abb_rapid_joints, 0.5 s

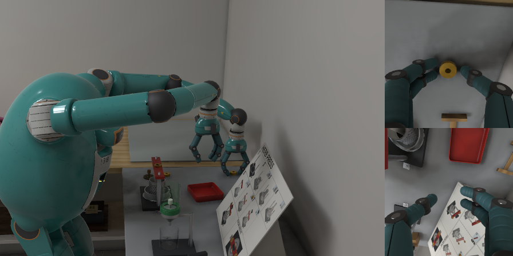R joints 113 29 -83 78 104 -85 37, 480 43 999, 0 0 -100, 82 58 0, 37, tips 0 -27 145, 12 26 146, -12 26 146. L joints 81 59 -82 61 -85 72 34, 576 371 817, 0 1 -100, 97 26 0, 37, tips 0 28 146, 12 -26 147, -12 -26 146. Torso joints 467. Base. Camera 596 -1598 1655, -10 94 -32, 99 12 5
T_ROB_R: MoveAbsJ [112.6,28.8,-82.7,78.2,103.7,-85.1,36.7], vmax, fine, tool0;
T_ROB_R: g_MoveTo 36.6;
T_ROB_R: Set_thumb [0.0,-27.5,145.1];
T_ROB_R: Set_index [11.5,26.0,146.0];
T_ROB_R: Set_middle [-11.5,26.5,146.4];
T_ROB_L: MoveAbsJ [81.4,59.2,-82.0,61.5,-84.7,71.7,34.0], vmax, fine, tool0;
T_ROB_L: g_MoveTo 36.6;
T_ROB_L: Set_thumb [0.0,27.5,145.7];
T_ROB_L: Set_index [11.5,-26.0,146.6];
T_ROB_L: Set_middle [-11.5,-26.3,146.5];
Set_torso [466.5];
Set_base [0.0,0.0,0.0];

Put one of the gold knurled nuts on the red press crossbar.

T_ROB_R: g_MoveTo 37.4;
T_ROB_R: Set_thumb [0.0,-27.6,145.0];
T_ROB_R: Set_index [11.5,26.2,145.9];
T_ROB_R: Set_middle [-11.5,26.9,146.4];
T_ROB_L: MoveAbsJ [81.5,58.8,-82.1,60.8,-84.7,72.2,33.8], vmax, fine, tool0;
T_ROB_L: g_MoveTo 5.5;
T_ROB_L: Set_thumb [0.0,10.5,141.5];
T_ROB_L: Set_index [11.5,-12.6,143.9];
T_ROB_L: Set_middle [-11.5,-13.0,143.7];
